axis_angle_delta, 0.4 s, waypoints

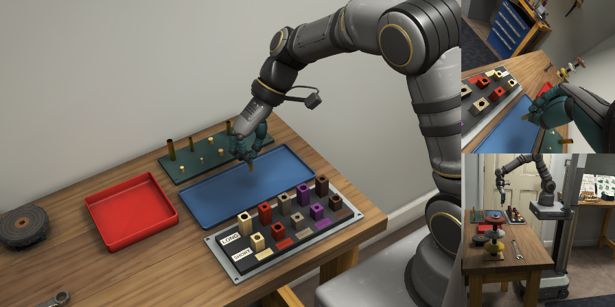R 455 127 947, 2 1 -100, -3 100 1, 1, tips 13 33 104, 20 46 105, 6 48 105. Base. Camera -251 511 1673, 67 -33 -67, -50 -86 -8

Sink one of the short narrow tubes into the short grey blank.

position: -10.5 -2.4 -0.8; rotation: 0.02 0.03 1.00 11.0; gripper: 0.0; thumb: 0.0 0.2 -0.1; index: 0.0 -0.1 0.0; middle: 0.0 -0.1 0.0
base: 0.0 0.0 0.0
